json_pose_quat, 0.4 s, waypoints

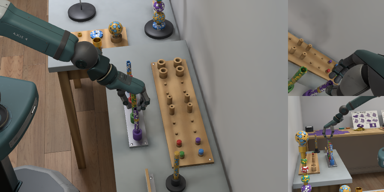R 527 78 151, 6 1 -100, 99 13 6, 15, tips 15 32 124, 24 62 125, 6 62 125. Base. Camera 835 -831 1210, -20 65 -73, 96 27 -2
{"arm": {"position": [0.527, 0.078, 0.151], "rotation": [0.020, 0.658, 0.753, 0.022], "gripper": 0.015, "thumb": [0.015, 0.032, 0.124], "index": [0.024, 0.062, 0.125], "middle": [0.006, 0.062, 0.125]}, "base": [0.000, 0.000, 0.000]}

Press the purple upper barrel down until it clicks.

{"arm": {"position": [0.517, 0.075, 0.151], "rotation": [0.046, 0.657, 0.751, 0.051], "index": [0.024, 0.061, 0.125], "middle": [0.007, 0.062, 0.125]}}
